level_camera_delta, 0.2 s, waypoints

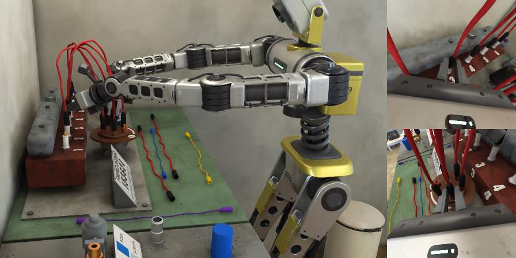R -243 480 1376, 1 51 -86, -100 -3 -3, 15. L -356 428 1276, -77 49 41, 47 0 88, 15. Base. Camera 608, 2 35 94, 100 -4 0

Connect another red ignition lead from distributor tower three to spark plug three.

R500525499502499499485 L501528500500500498485 B500500500
